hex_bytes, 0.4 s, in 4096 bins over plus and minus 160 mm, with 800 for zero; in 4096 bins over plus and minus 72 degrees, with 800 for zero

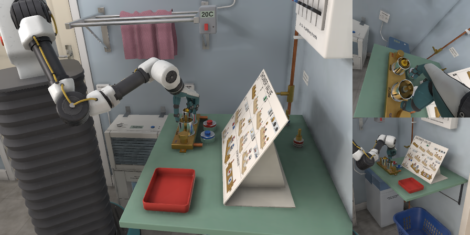R 1 489 1059, 0 100 0, 66 0 75, 73, tips 15 3 124, 24 90 125, 6 91 125, -10 40 66, -21 39 60. Base. Camera 592, -3 43 90, 100 7 0

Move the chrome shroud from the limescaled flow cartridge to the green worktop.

7FD80692B8008008005F580085A8008007A98008017A8800800800800800800800800800800
